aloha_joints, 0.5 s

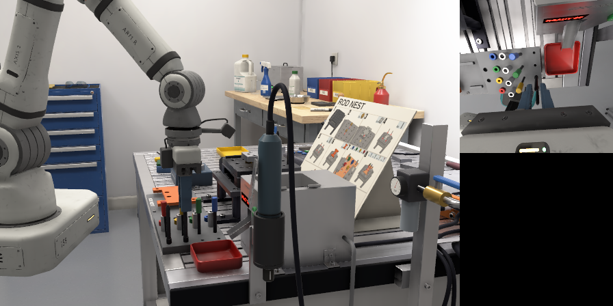R joints 14 13 125 0 42 -33, 454 -95 897, 0 0 -100, 34 -94 0, 16. Torso joints 419. Camera 627 -976 1190, -9 97 -21, 100 9 -1
[0.236, 0.232, 2.174, -0.001, 0.738, -0.579, 0.14, 0.419]

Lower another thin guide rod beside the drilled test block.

[0.236, 0.247, 2.185, -0.001, 0.712, -0.579, 0.00, 0.419]
